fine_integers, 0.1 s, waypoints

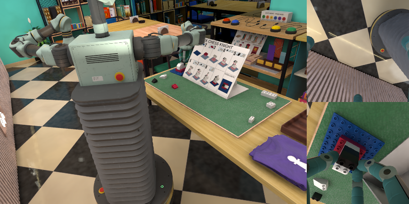R 555 -439 94, -7 9 -99, -78 -63 0, 21, tips 0 -42 146, 7 3 147, -6 3 147. L 343 294 252, 0 0 -100, 0 -100 0, 142, tips 0 82 147, 71 -41 147, -71 -41 147. Base. Camera -985 -262 702, 85 5 -52, 0 -100 -10
55478,-43939,9417,-27824,13307,1598,2133,0,-4209,14630,657,286,14708,-618,268,14735,34329,29440,25215,31405,-2,-21,14210,0,8201,14656,7110,-4105,14652,-7109,-4104,14653,0,0,0

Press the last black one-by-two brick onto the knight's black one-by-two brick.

55367,-43862,10309,-27860,13294,1699,2605,0,-4451,14530,907,436,14607,-921,419,14635,34354,29437,25200,31403,-2,-6,14210,0,8202,14656,7110,-4105,14652,-7109,-4104,14653,-14,3,-1
